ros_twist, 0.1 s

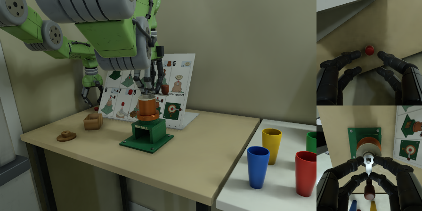R 423 -82 982, 0 1 -100, 99 -13 0, 17, tips 18 -17 146, 18 16 147, -18 7 147, -18 -10 146. L 651 352 838, 9 12 -99, -80 59 0, 30, tips 18 23 147, 18 -23 146, -18 -23 147, -18 23 147. Base. Camera -251 -428 1160, 86 41 -30, 42 -91 -6

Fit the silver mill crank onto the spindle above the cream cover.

right_twist: {linear: {x: 0.000, y: 0.000, z: 0.000}, angular: {x: 0.00, y: 0.00, z: 0.00}}
right_gripper: {position: 0.018}
right_thumb: {thumb_x: 0.000, thumb_y: 0.000, thumb_z: 0.000}
right_index: {index_x: 0.000, index_y: 0.000, index_z: 0.000}
right_middle: {middle_x: 0.000, middle_y: 0.010, middle_z: 0.000}
right_ring: {ring_x: 0.000, ring_y: -0.010, ring_z: 0.000}
left_twist: {linear: {x: 0.006, y: 0.003, z: -0.052}, angular: {x: 0.00, y: 0.00, z: 0.00}}
left_gripper: {position: 0.025}
left_thumb: {thumb_x: 0.000, thumb_y: -0.040, thumb_z: 0.000}
left_index: {index_x: 0.000, index_y: 0.029, index_z: 0.000}
left_middle: {middle_x: 0.000, middle_y: 0.029, middle_z: -0.001}
left_ring: {ring_x: 0.000, ring_y: -0.029, ring_z: -0.001}
cmd_vel: {linear: {x: 0.000, y: 0.000}, angular: {z: 0.00}}
